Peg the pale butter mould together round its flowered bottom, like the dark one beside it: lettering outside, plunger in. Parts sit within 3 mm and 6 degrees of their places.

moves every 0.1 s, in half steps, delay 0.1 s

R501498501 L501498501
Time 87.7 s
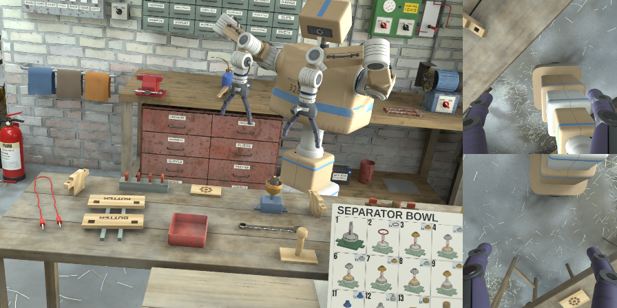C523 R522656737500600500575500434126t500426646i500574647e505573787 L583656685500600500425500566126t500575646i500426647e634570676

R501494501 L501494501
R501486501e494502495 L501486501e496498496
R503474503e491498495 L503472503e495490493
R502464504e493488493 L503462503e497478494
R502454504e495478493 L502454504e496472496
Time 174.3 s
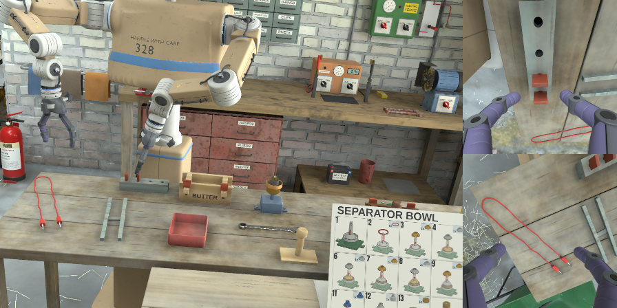C523 R376653625510600499590491458093t500445646i500555646e335556658 L438681648470595499504500400052t500535646i500466647e507598629

L504526501t500495500i500505500
L503522503t500495500i500505500
L501514501t500495500i500506500
L501506501t500495500i500506500
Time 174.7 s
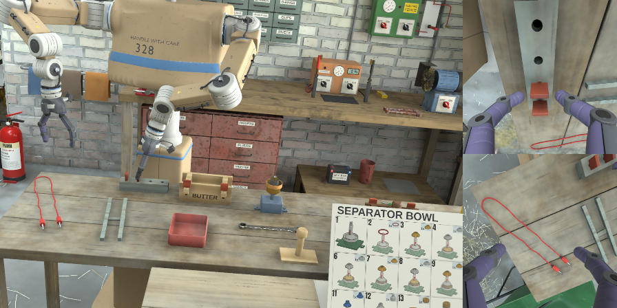C523 R376653625510600499590491458093t500445646i500555646e335556658 L438687648470595499504500400039t500528646i500472647e507601631

Lt500495500i500505500
L503498503t500495500i500506500
Lt500495500i500506500
Lt500495500i500506500
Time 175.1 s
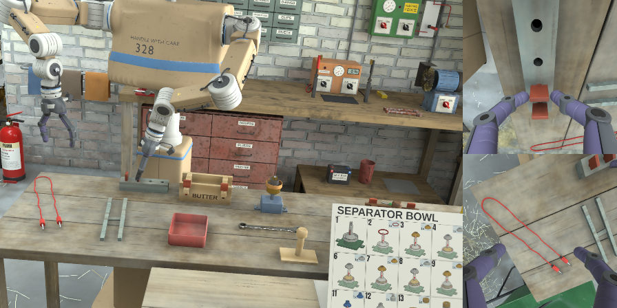C523 R376653625510600499590491458093t500445646i500555646e335556658 L438688648470595499504500400027t500522646i500478647e507602631

Lt500499500i500502499
Lt500495498i500509497
Lt500490496i500516494
Lt500487495i500520492
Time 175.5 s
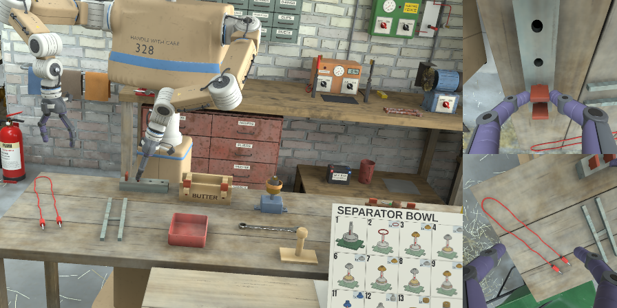C523 R376653625510600499590491458093t500445646i500555646e335556658 L438688648470595499504500400023t500520646i500481647e507602631

hold
Lt500487495
hold
L501494501
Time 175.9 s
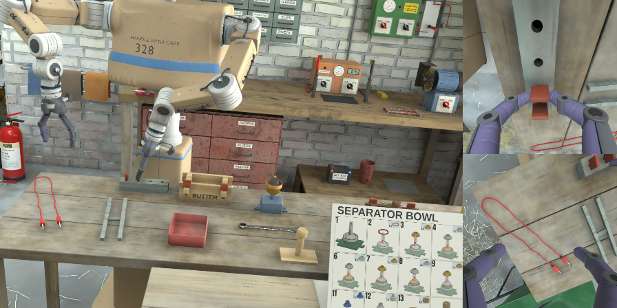C523 R376653625510600499590491458093t500445646i500555646e335556658 L438688648470595499504500400020t500519646i500482646e507602631

L501480501
L504460501499504499500
L516436504498522496500e495452473
L529416507495544493500
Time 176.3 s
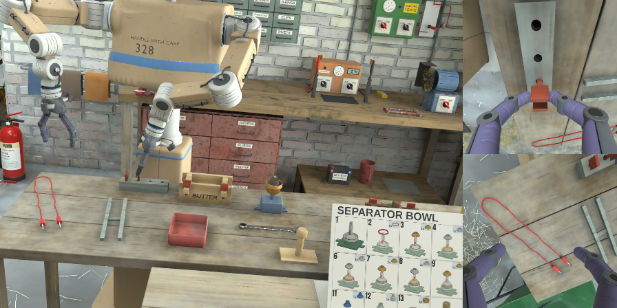C523 R376653625510600499590491458093t500445646i500555646e335556658 L438682648471596499501499400020t500519646i500482646e507600630

L554424512495564490500
L576442516497578489500
L588460516498582490500
L593470518501584493500
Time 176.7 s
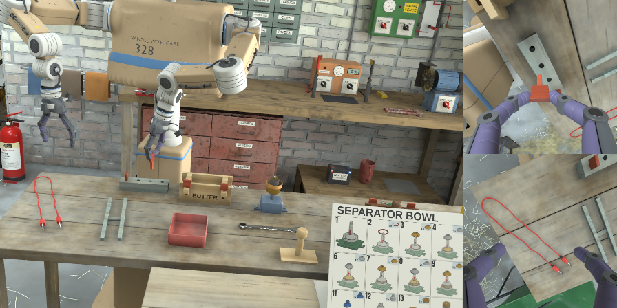C523 R376653625510600499590491458093t500445646i500555646e335556658 L451668651479597509453497412020t500519646i500482646e510586623

L593480518503584494500
L593488521506586497500
L591496519508586500500
L581504515510580501500
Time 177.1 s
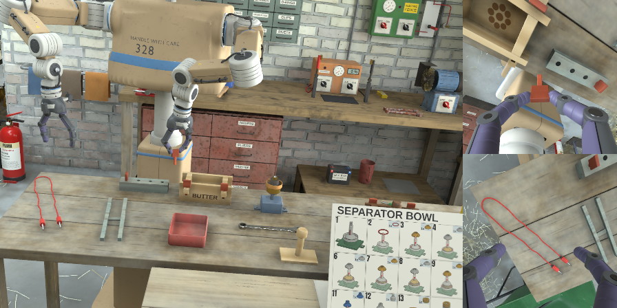C523 R376653625510600499590491458093t500445646i500555646e335556658 L470665655490597520410500456020t500519646i500482646e521579620

L563518515511570502500
L540530510509556503500
L520530505506532503500
L507522504503512500500
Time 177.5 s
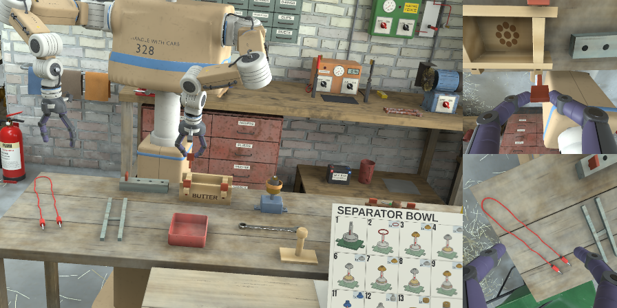C523 R376653625510600499590491458093t500445646i500555646e335556658 L482669657500596529400500501020t500519646i500482646e527580620

hold
hold
L501498501
hold
hold
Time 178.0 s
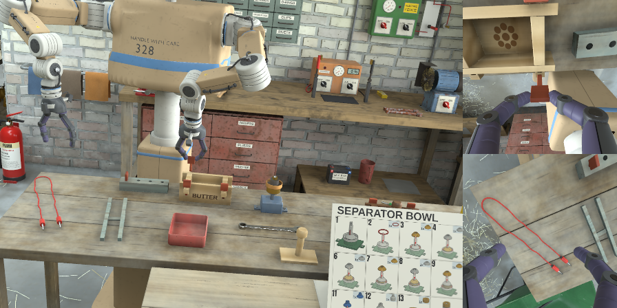C523 R376653625510600499590491458093t500445646i500555646e335556658 L482672657501595530400500503020t500519646i500482646e527582621

L500502500497500500500
L499504499494500500500
L500506497
L501508499
L503508500
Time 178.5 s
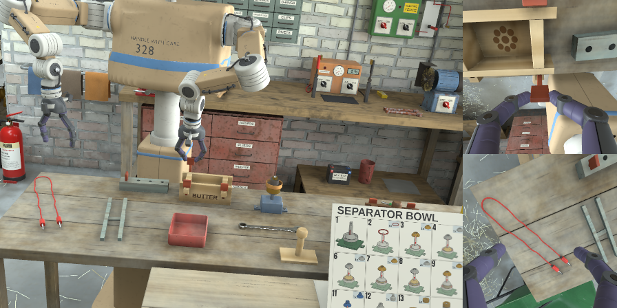C523 R376653625510600499590491458093t500445646i500555646e335556658 L482673656501596528400500503020t500519646i500482646e526583621

L501508501
L501510501
L501510501
L503508503
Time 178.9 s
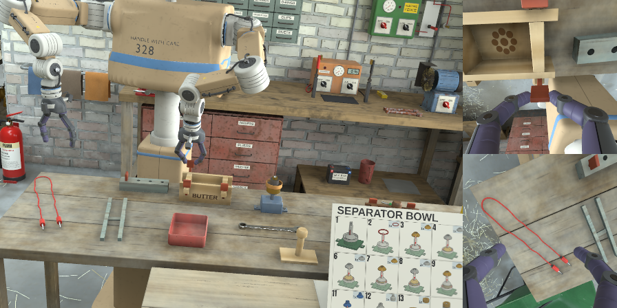C523 R376653625510600499590491458093t500445646i500555646e335556658 L482675656501596528400500503020t500519646i500482646e526584621

L501508501e494500500
L501510501
L501510501
L503510503
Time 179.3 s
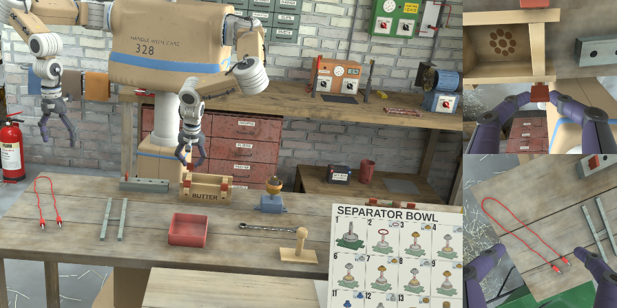C523 R376653625510600499590491458093t500445646i500555646e335556658 L482678656501596528400500503020t500519646i500482646e525585622

L501508501
L501508501
L502510504
L502510504
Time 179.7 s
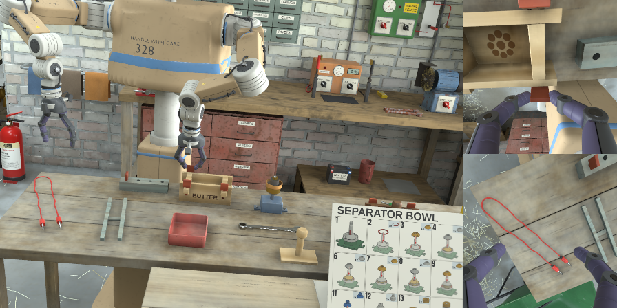C523 R376653625510600499590491458093t500445646i500555646e335556658 L482680656501596528400500503020t500519646i500482646e525587622

L501506501
hold
hold
hold
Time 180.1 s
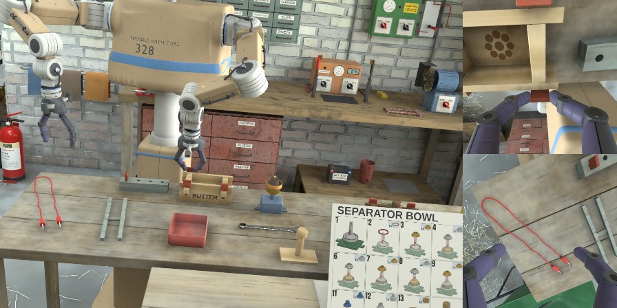C523 R376653625510600499590491458093t500445646i500555646e335556658 L482682656501596528400500503020t500519646i500482646e525588622

Lt500493498i500510497
L501496501t500500501i500501500
L501494501t500502500i500498500
L501492501t500504500i500496500
L503482503t500510499i500489499
L499468501497494500500t500516500i500484500
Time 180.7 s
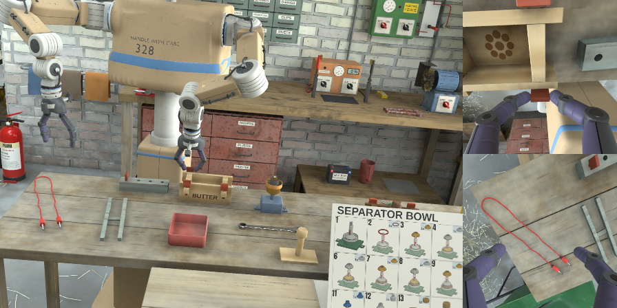C523 R376653625510600499590491458093t500445646i500555646e335556658 L482681656501596528400500503027t500522646i500479647e525586622

L476454500494468500500t500512500i500487500
L450446498493440502500t500506500i500493500
L428454493493426505500
L410470491495422506500
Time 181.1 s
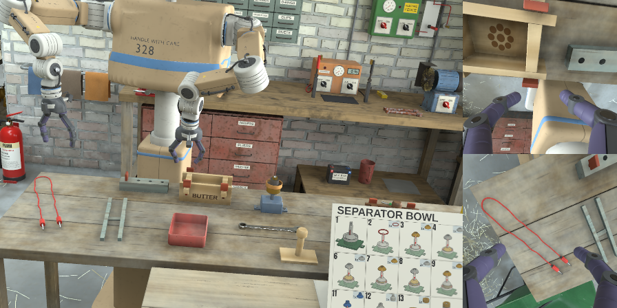C523 R376653625510600499590491458093t500445646i500555646e335556658 L476672655495597524402499480053t500536646i500466647e525583621

L399482488499420507500
L398490487502422510500
L395498487502420513500
L399508488506422514500
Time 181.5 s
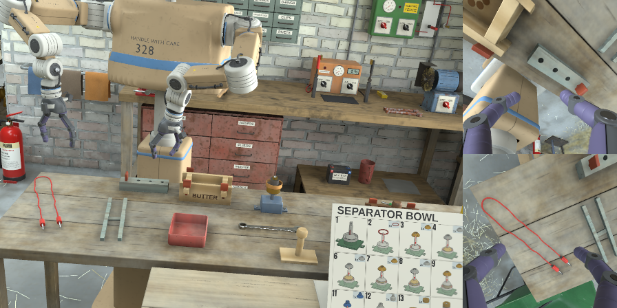C523 R376653625510600499590491458093t500445646i500555646e335556658 L455668652479597514429495430054t500536646i500465647e517586622

L403518490509420517500
L409526489511422518500
L433538493511434518500e488550527
L457544496509448517500e505550527
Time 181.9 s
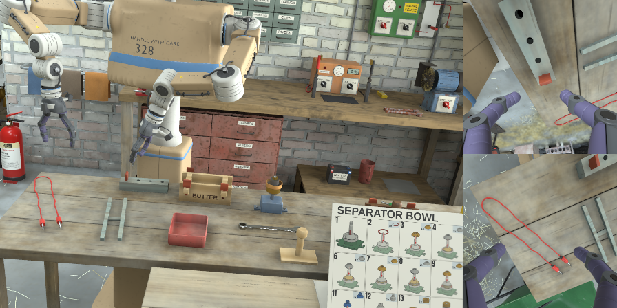C523 R376653625510600499590491458093t500445646i500555646e335556658 L433672649464593504479496402054t500536646i500465647e508595627

L484536499506470511500
L500524500
L504512501
hold
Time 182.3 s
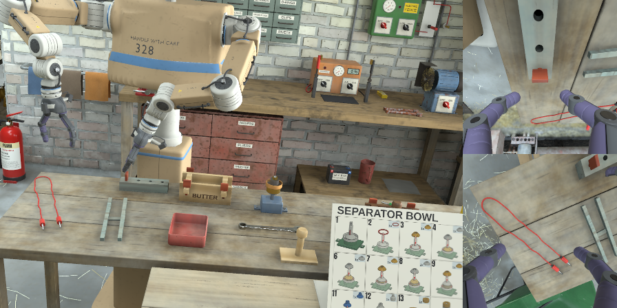C523 R376653625510600499590491458093t500445646i500555646e335556658 L427680648457590499504501400054t500536646i500465647e508603632

hold
hold
L504506501t500495500i500505500
L504516501
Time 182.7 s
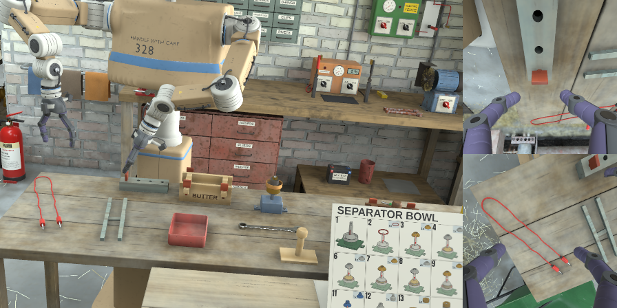C523 R376653625510600499590491458093t500445646i500555646e335556658 L427680648456590498504500400054t500536646i500465647e509603632

L504524501t500495500i500505500
L504528501t500495500i500505500
L504524501t500495500i500505500
L503514503t500495500i500505500
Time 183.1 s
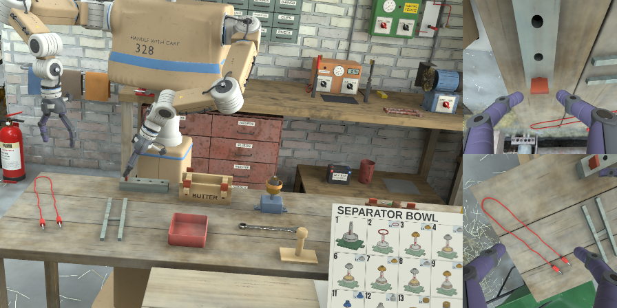C523 R376653625510600499590491458093t500445646i500555646e335556658 L428686648456590498504500400043t500530646i500470647e509605633

L501506501499500501500t500495500i500505500
Lt500495500i500505500
Lt500495500i500505500
Lt500495500i500505500
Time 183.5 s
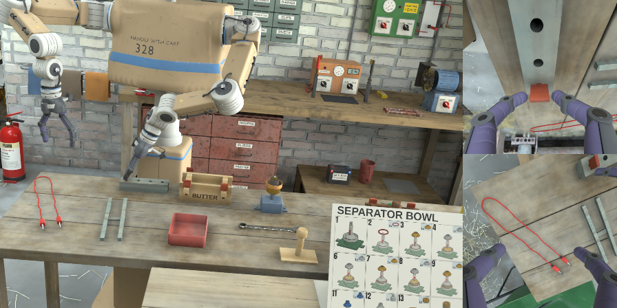C523 R376653625510600499590491458093t500445646i500555646e335556658 L428688648456590498504500400031t500523646i500476647e509607634

Lt500495500i500505500
Lt500495500i500505500
Lt500497499i500505498
Lt500493497i500512495
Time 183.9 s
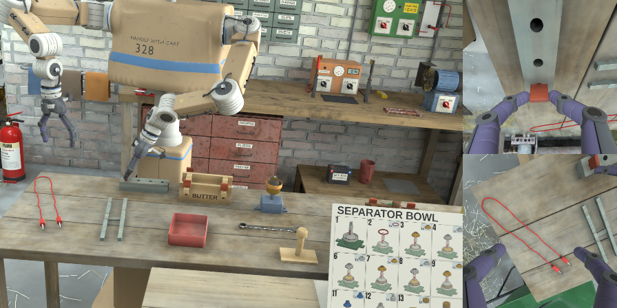C523 R376653625510600499590491458093t500445646i500555646e335556658 L428688648456590498504500400023t500519647i500480647e509607634

L503498503t500488495i500519492
Lt500487495i500519493
Lt500487495i500519493
hold
L501494501
L501480501
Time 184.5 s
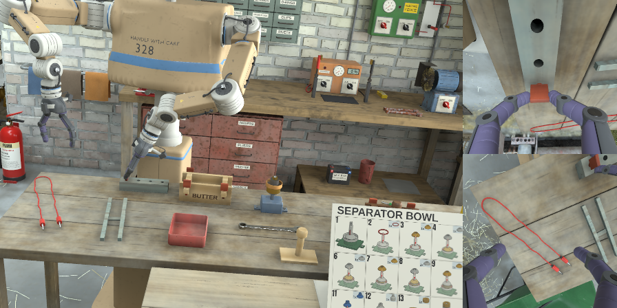C523 R376653625510600499590491458093t500445646i500555646e335556658 L428688648456590498504500400020t500518646i500481646e509607634

L506460503500504500500
L521430503498518496500
L540410504495534490500
L572420504495550487500
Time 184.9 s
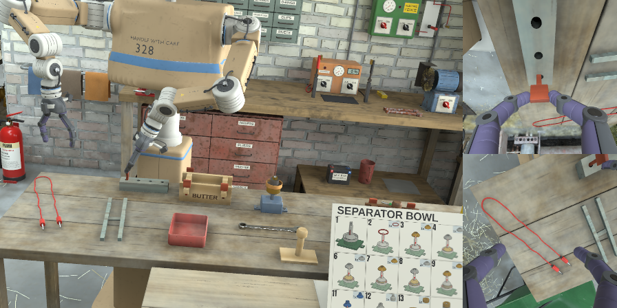C523 R376653625510600499590491458093t500445646i500555646e335556658 L429680648457590500499499400020t500518646i500481646e510602631

L599444508495558487500
L614460510497558489500
L622470512498560490500e574448479
L624480511500558492500
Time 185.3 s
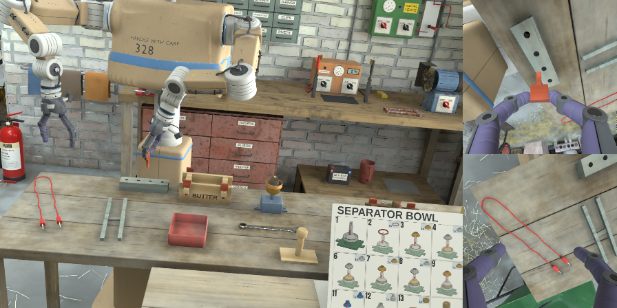C523 R376653625510600499590491458093t500445646i500555646e335556658 L448666649466593511461497408020t500518646i500481646e521590623

L622484509501558493500
L621490511503558494500
L622494512504558496500
L622498512507558498500
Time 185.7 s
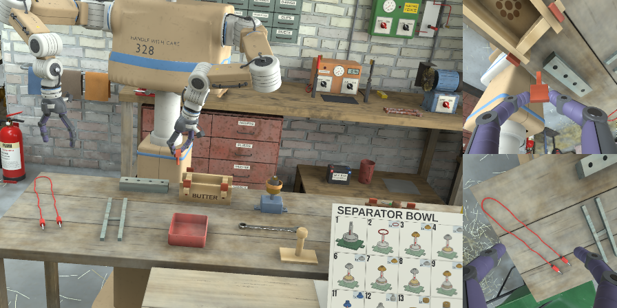C523 R376653625510600499590491458093t500445646i500555646e335556658 L474663652478595523426499432020t500518646i500481646e538582622

L622500512508558500500
L622506512510562501500
L615514511511562502500
L590526509513556504500e525494512
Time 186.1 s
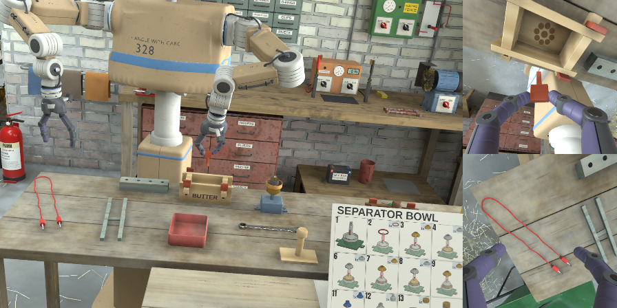C523 R376653625510600499590491458093t500445646i500555646e335556658 L500664654490593535405501470020t500518646i500481646e556578628

L560534506510548504500
L530530503506530503500
L509520503503512500500
L500510503
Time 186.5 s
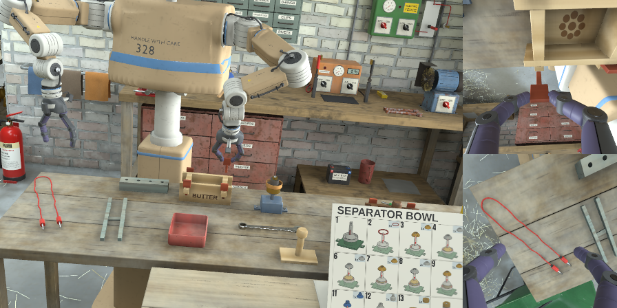C523 R376653625510600499590491458093t500445646i500555646e335556658 L515670656500590544400499503020t500518646i500481646e559578630

hold
hold
hold
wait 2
L497498500
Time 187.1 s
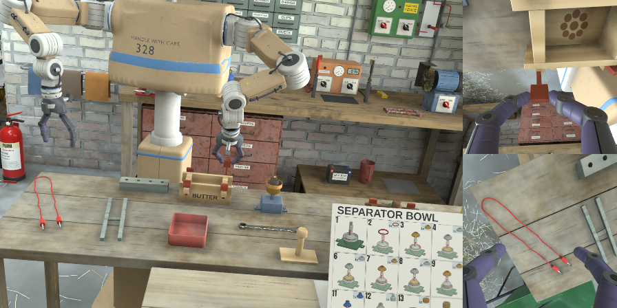C523 R376653625510600499590491458093t500445646i500555646e335556658 L515672656501590544400499504020t500518646i500481646e558579629

hold
hold
hold
L500498503499498501500
L500500500499496501500
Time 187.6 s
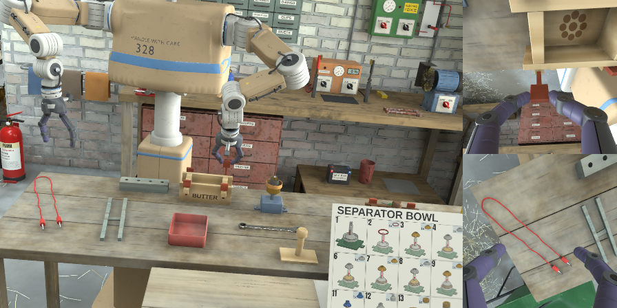C523 R376653625510600499590491458093t500445646i500555646e335556658 L514672655501590544400499504020t500518646i500481646e557580629

L499502499499496501500
L499506499
L500508500
L501508501
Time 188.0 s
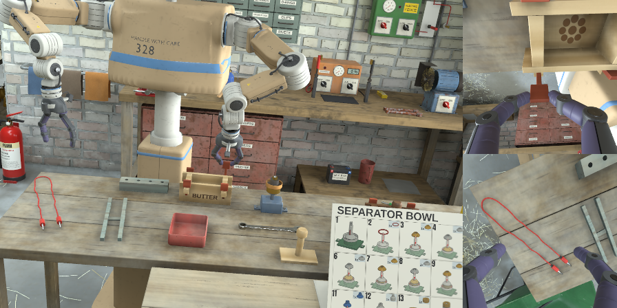C523 R376653625510600499590491458093t500445646i500555646e335556658 L514673655499590543400499502020t500518646i500481646e558580630

L500508503
L500510503
L501510501
L501508501
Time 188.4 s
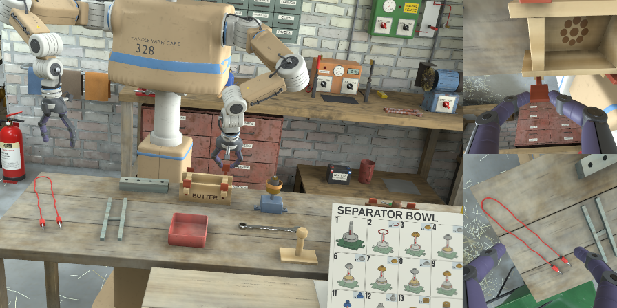C523 R376653625510600499590491458093t500445646i500555646e335556658 L514676655499590543400499502020t500518646i500481646e558582630

L500508503
L500510503
L500510503
L500508503
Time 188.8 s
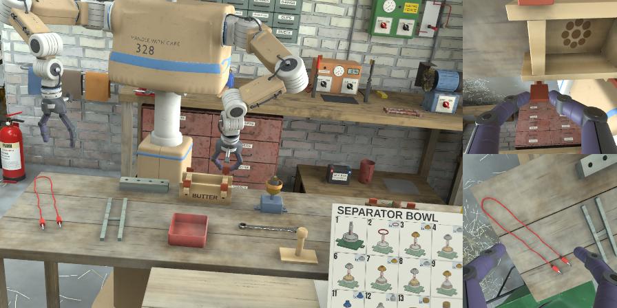C523 R376653625510600499590491458093t500445646i500555646e335556658 L514678655499590543400498502020t500518646i500481646e557583630

L500508503
L501510501
L501510501
L500508503
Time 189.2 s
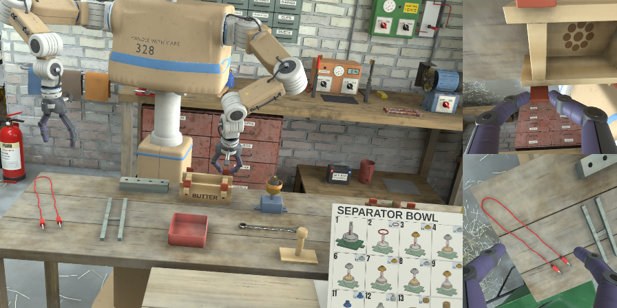C523 R376653625510600499590491458093t500445646i500555646e335556658 L514681655500590543400499502020t500518646i500481646e556585630

L499504501
L499500501
hold
Lt500486495i500518494
Lt500488495i500515495
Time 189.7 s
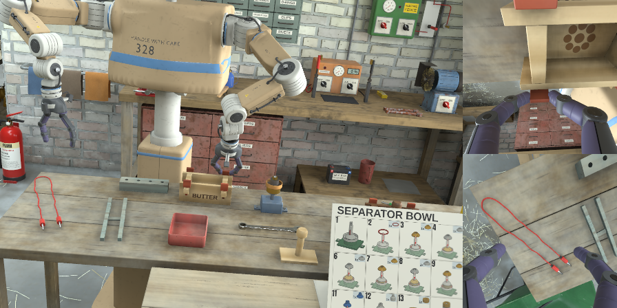C523 R376653625510600499590491458093t500445646i500555646e335556658 L514682655499590543400499502020t500518646i500481646e556585630

Lt500495498i500507498
L500496503t500501500i500500499
L500494503t500504500i500498499
L501492501t500505500i500496499
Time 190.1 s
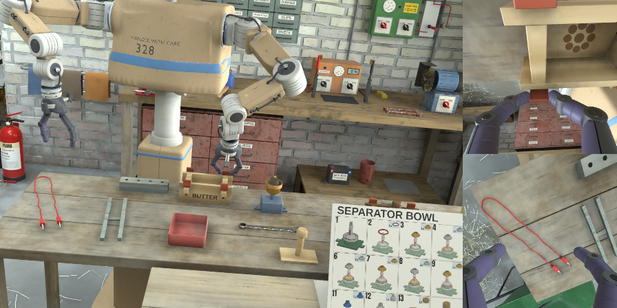C523 R376653625510600499590491458093t500445646i500555646e335556658 L514682655499590543400498502023t500519646i500480646e556585630

L501482501500498500500t500515500i500486500
L500470500499496499500t500517500i500484501
L511460485491472489500t500513500
L524456465482442475500t500505500
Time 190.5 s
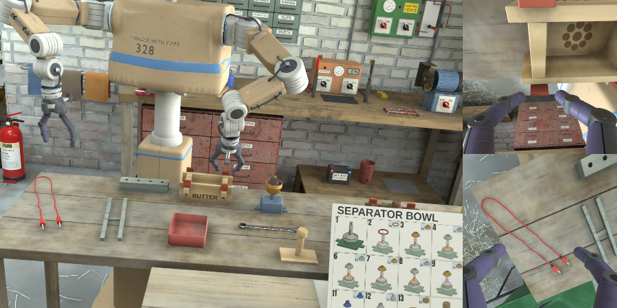C523 R376653625510600499590491458093t500445646i500555646e335556658 L514678654499590543400499500046t500532646i500470646e557583630

L536460443478424471500t500501500
L545468428478420474500
L552476415478420477500
L556478407478418480500
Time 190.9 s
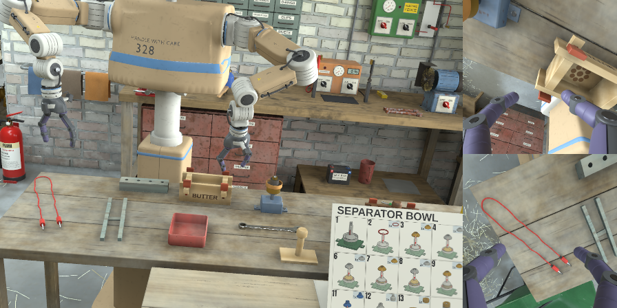C523 R376653625510600499590491458093t500445646i500555646e335556658 L521670642498596528414513451058t500537646i500463647e566576634

L559482404478416482500
L560484400477416487500e522482518
L560486400476416491500e516482512
L561488396474414495500
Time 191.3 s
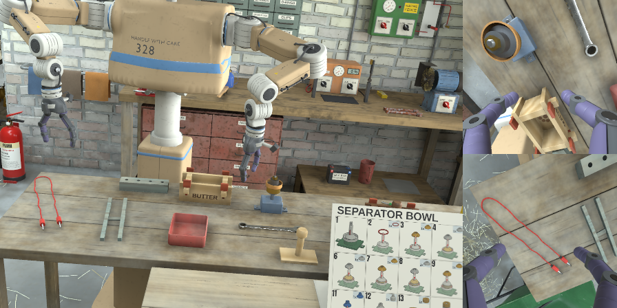C523 R376653625510600499590491458093t500445646i500555646e335556658 L534667621499599511461510409058t500537646i500463647e573572639

L561492399474416498500
L561492399476418502500
L560494400476418505500
L559496402475416509500
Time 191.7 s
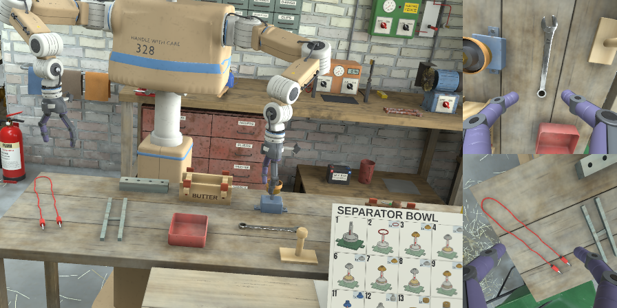C523 R376653625510600499590491458093t500445646i500555646e335556658 L548665597498600493524493403058t500537646i500463647e576570642

L556498404475416512500
L554502406475418518500
L550504410474418522500
L548508419475420524500
